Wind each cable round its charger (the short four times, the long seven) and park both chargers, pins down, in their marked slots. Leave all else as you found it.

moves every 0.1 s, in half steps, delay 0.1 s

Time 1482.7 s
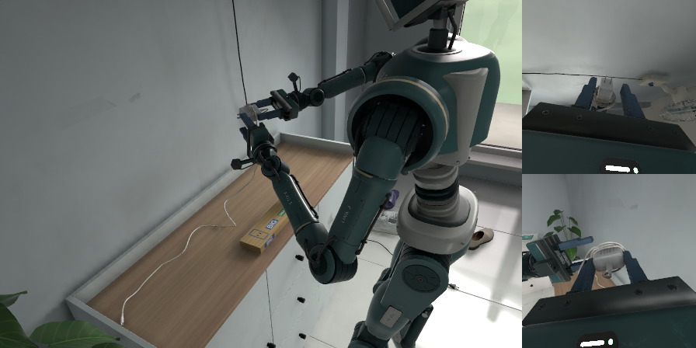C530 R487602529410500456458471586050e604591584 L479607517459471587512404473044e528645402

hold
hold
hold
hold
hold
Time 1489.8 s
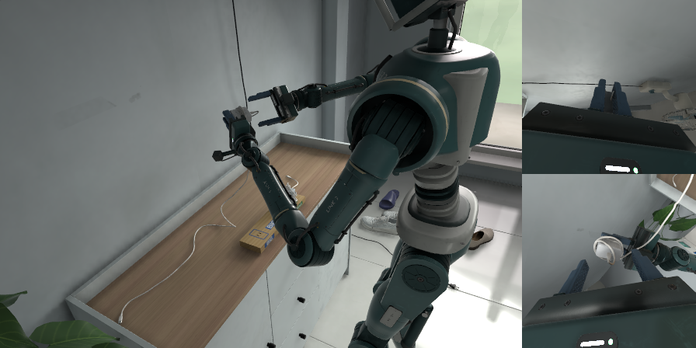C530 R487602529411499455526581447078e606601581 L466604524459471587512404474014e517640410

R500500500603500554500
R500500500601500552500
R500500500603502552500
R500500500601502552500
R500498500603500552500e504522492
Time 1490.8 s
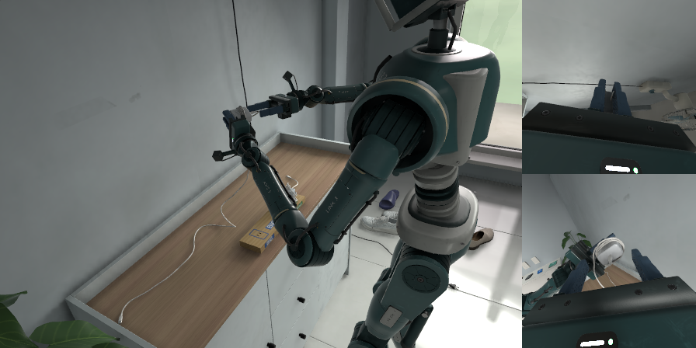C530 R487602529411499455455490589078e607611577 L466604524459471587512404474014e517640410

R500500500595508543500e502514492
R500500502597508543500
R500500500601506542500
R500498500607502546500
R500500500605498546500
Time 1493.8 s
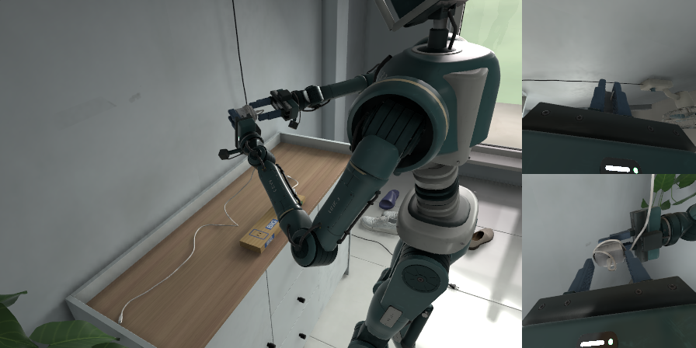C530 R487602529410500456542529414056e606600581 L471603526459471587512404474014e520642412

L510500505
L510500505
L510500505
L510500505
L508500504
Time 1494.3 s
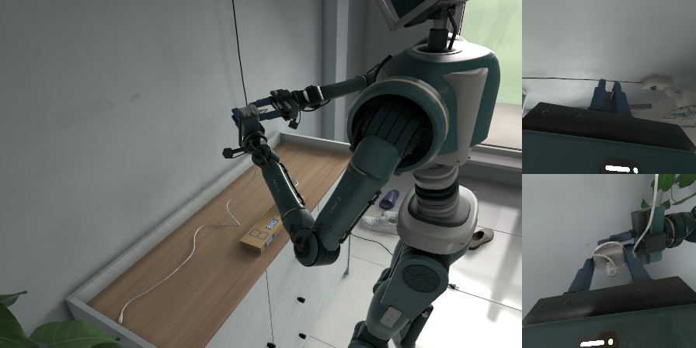C530 R487602529410500456542529414056e606600581 L473603528459471587513404474014e521642413

L506500502
hold
hold
R500500500500500500490
R500500500500500500490
R500500500500500500490
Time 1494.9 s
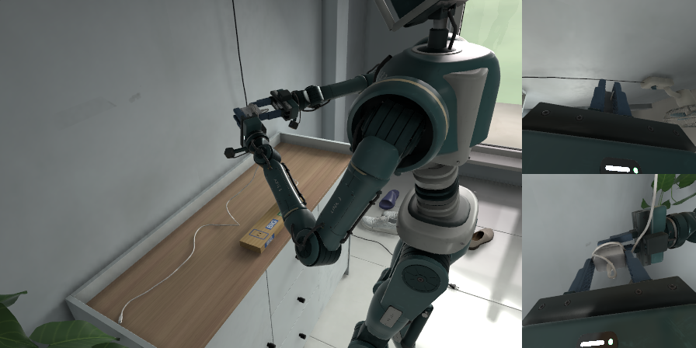C530 R487602529410500456542529414052e606600581 L474604528459471587513404474014e522643413

R500500500500500500490
R500500500500500500490
R500500500500500500490
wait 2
L500498500500500500513
hold
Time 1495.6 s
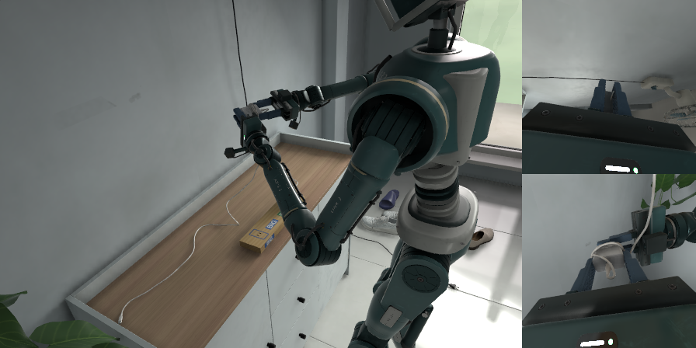C530 R487602529410500456542529414050e606600581 L474604528459471586513404474014e522643413

hold
L500502500
L504504492500500500533
L514512469
L527520444498500504500
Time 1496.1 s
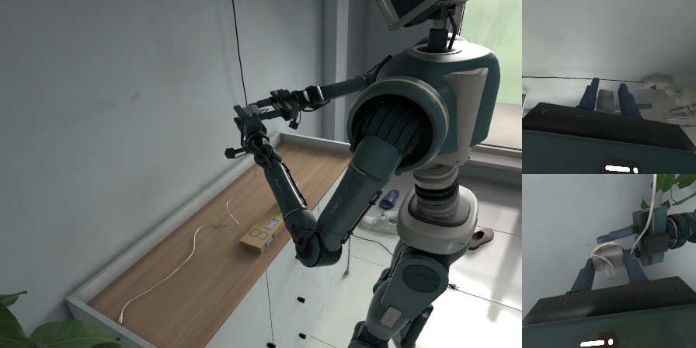C530 R487602529410500456542529414050e606600581 L475604527459471586513404474040e522643413

L542530424491498515500
L544536423480494533500
L537534454463488558500
L529530484450484579500
R498500502 L522528499445484585500
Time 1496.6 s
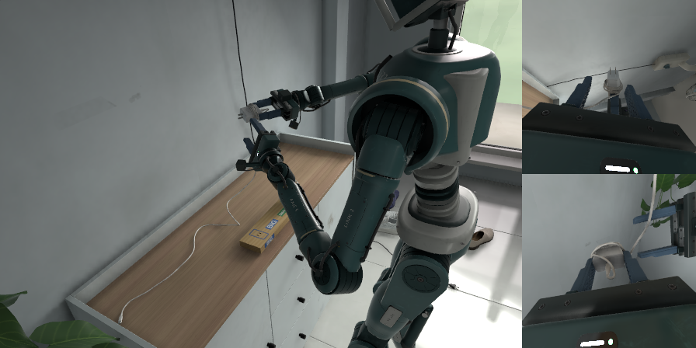C530 R487602529410500456542529414050e606600581 L485612511462477590544410495060e529643393

L520530501445484587500
L520528499445484587500
L518528499447484581500
L514524497452486573500
L510520497459490560500
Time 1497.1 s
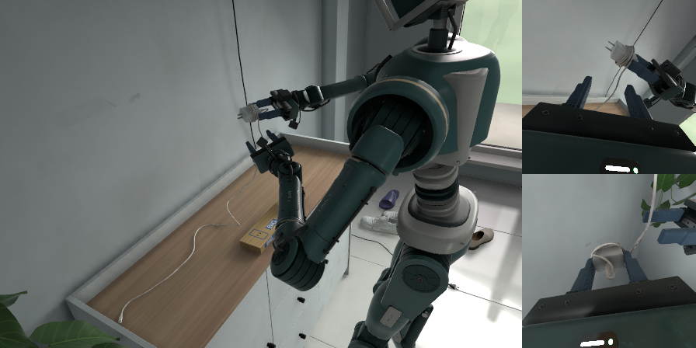C530 R487602529410500456542529414050e606600581 L489620510461494592590478537060e508627384

L508516498471492546500
L506510500482496529500
L504504500491498513500
R500500500
L500500500500500500500
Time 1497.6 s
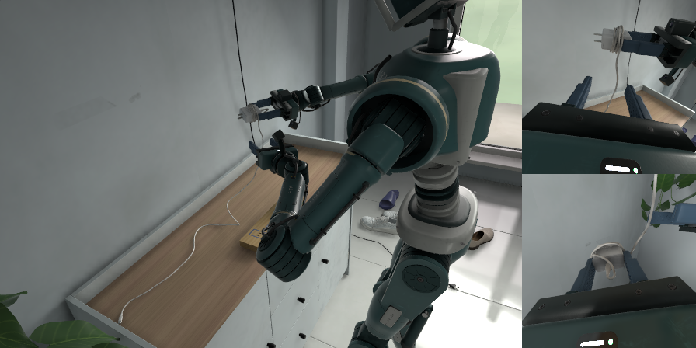C530 R487602529410500456542529414050e606600581 L491623509457500590590514542060e502621385

hold
L500500504498500506486
L503500512491500521500
L503502526484500535500
L499502546479500545500
L491502559480498541500
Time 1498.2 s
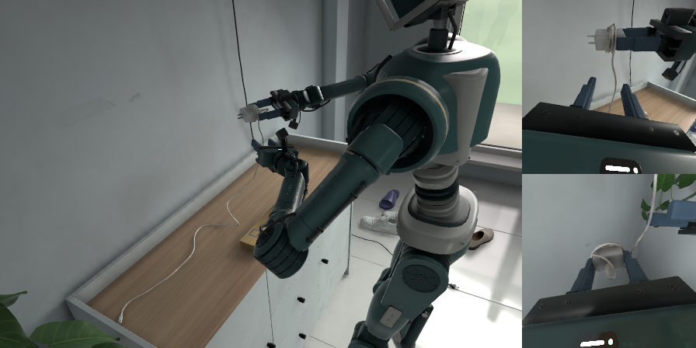C530 R487602529410500456542529414050e606600581 L491623512457500591586529541046e500621388

L483502561487500523500
L479502553
L480498539500500502500
L487498525500500500463
L495500512
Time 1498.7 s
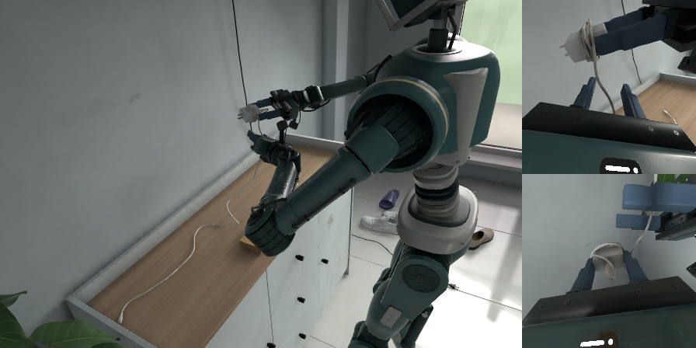C530 R487602529410500456542529414050e606600581 L487623526457500590578550537046e496620403

hold
L500500500
hold
hold
hold
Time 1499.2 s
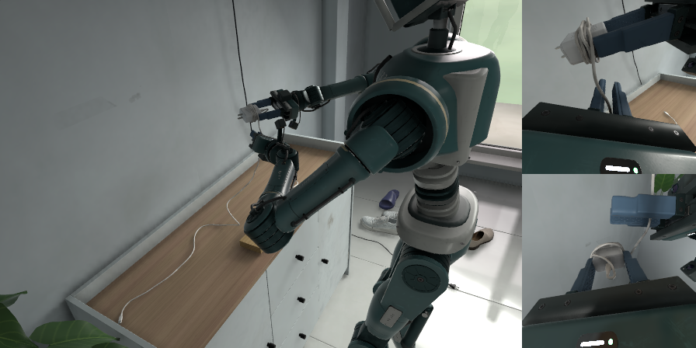C530 R487602529410500456542529414050e606600581 L486623528457500591579550537009e495620404

L500500500500500500497
hold
L500500500500500500503
L498500500
L496500502
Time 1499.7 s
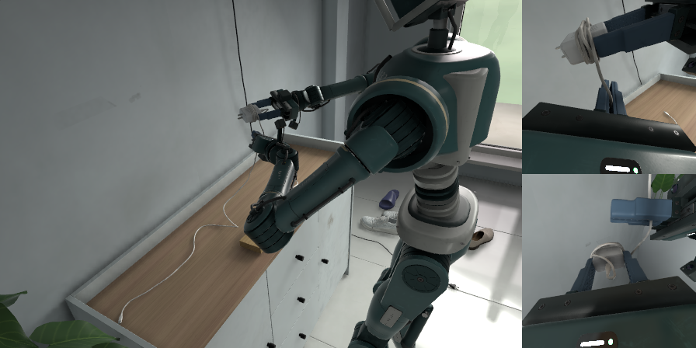C530 R487602529410500456542529414050e606600581 L486623528457500591579550537006e495620404

L494500504
L494500508
L493500510
L489500511
L487502511
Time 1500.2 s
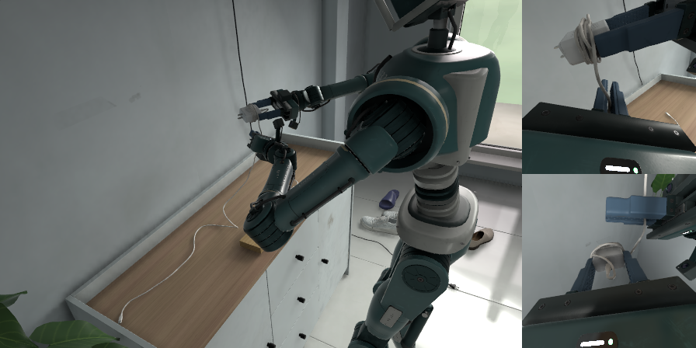C530 R487602529410500456542529414050e606600581 L485624530457500590578550537007e495620406

L487502511
L490502509
hold
L500500502
hold
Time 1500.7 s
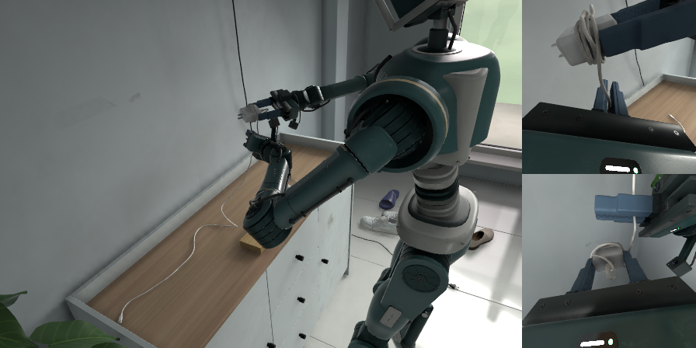C530 R487602529410500456542529414050e606600581 L482624532457500590579550537007e495620408

hold
hold
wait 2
R500500500475500489500
R500500500448498475500
R500500500424498462500 L498498502
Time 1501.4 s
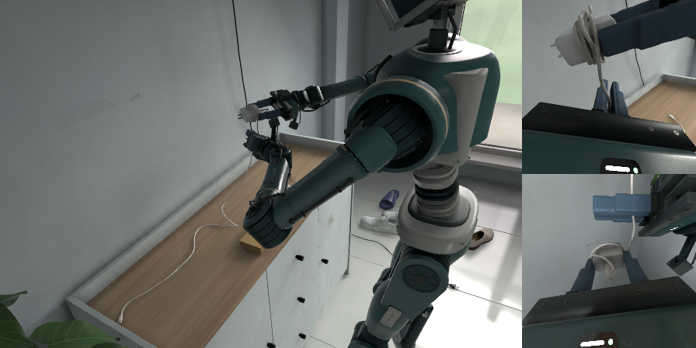C530 R487602529410500456543521412050e606601581 L482624532457500590578550537007e495620408

R500498500409500455500 L496498504
R502498500403500451500 L494498508
R502498500403498451500e498482506 L493496510
R500498500403498451500 L493496510
R498500500401500450500 L494496508
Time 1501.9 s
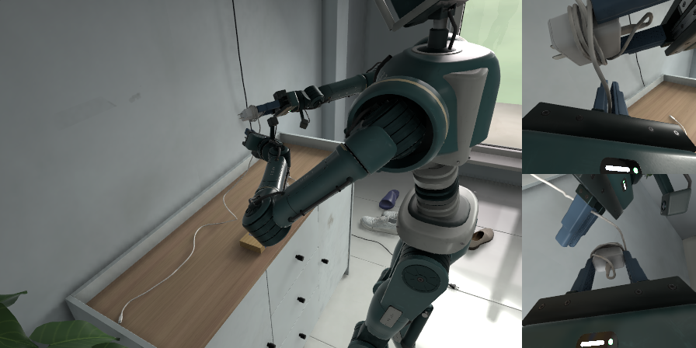C530 R487602529411499455531427439050e605597582 L481623534457500591578550537007e494619410

R500500500403500449500e494482504 L496498504
R502498500403500449500 L498500502502500498500
R500498500403500449500 L500500500502500496500
R500500498401500450500 L502500500502500496500
R500500500401500452500 L500500500502500496500
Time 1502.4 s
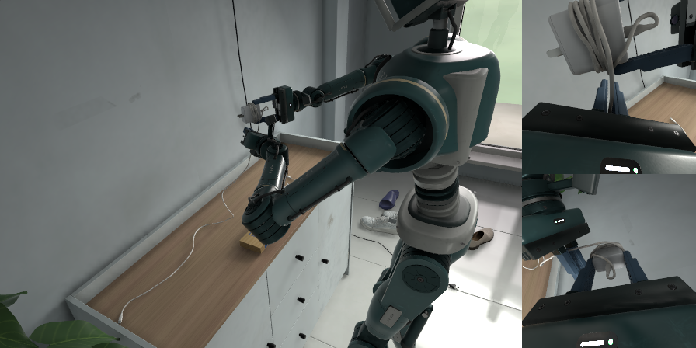C530 R487602529411500455492402516050e604593584 L480623535457500590579548537007e494619410

R500500500403502451500 L500502500504500496500
R500500500415504457500e498490502 L500500500504500496500
R500498500430508464500e494474504 L502500500502500496500
R500498502436512466500
R500500500424508462500
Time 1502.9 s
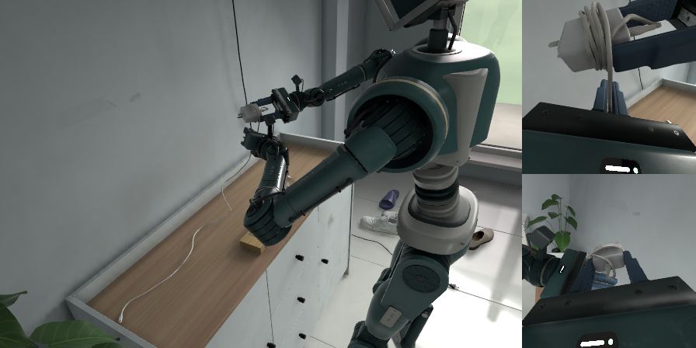C530 R487602529409500458462456581050e603587584 L480623535457500590581544538007e495621410

R500500500407504457500
R500500502399502456500
R500500500397500458500
R500500498399498458500
R500498498399494456500
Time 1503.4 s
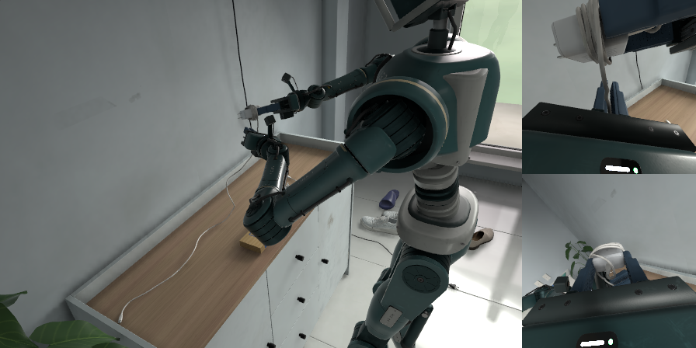C530 R487603529409501460467555577050e605597582 L480623535457500590581544538007e495620410

R500498500401494456500
R500498500401496456500
R500498500401498454500 L500500500502500498500
R500500500401498452500
R500500500401500450500 L502500502502500498500
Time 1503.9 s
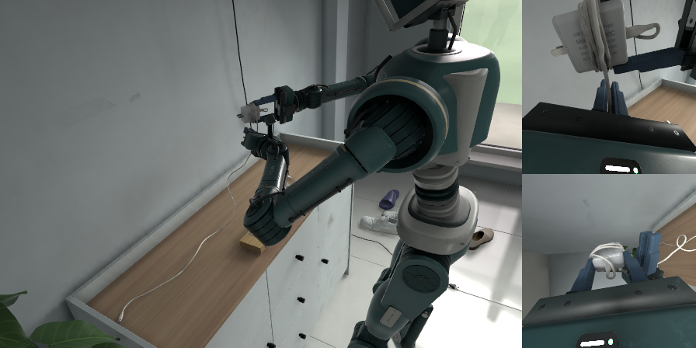C530 R487602529411499455497600505050e606602581 L480623535457500590581544539007e495621410

R500498500403500449500 L502500502500500496500
R502498500403500449500 L502500500500500496500
R502500500405500451500 L502500500502500498500
R500500498422502460500
R500500500446502473500
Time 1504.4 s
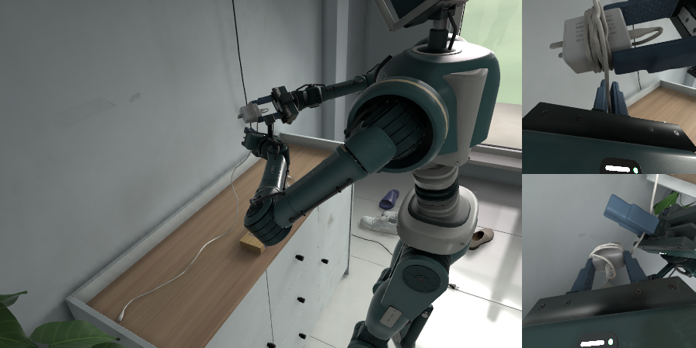C530 R487602529411500455537555425050e606600581 L481623535457500590582541539007e495621411

R500500500471502486500
hold
hold
hold
hold
